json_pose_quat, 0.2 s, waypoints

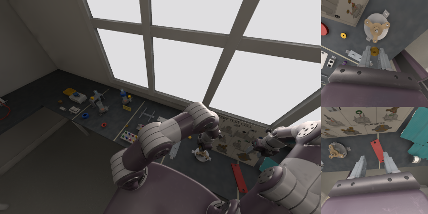R 460 -373 226, -1 0 -100, 10 -100 0, 50. L 400 -93 156, 0 0 -100, -89 -45 0, 24. Base. Camera 14 31 913, 60 28 -75, 42 -91 0
{"right": {"position": [0.460, -0.373, 0.226], "rotation": [0.001, -0.999, -0.049, 0.007], "gripper": 0.050}, "left": {"position": [0.400, -0.093, 0.156], "rotation": [0.000, 0.850, -0.526, 0.001], "gripper": 0.024}, "base": [0.000, 0.000, 0.000]}

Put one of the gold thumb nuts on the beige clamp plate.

{"right": {"position": [0.460, -0.374, 0.225]}, "left": {"position": [0.401, -0.094, 0.136], "rotation": [0.000, 0.864, -0.504, 0.000], "gripper": 0.016}}
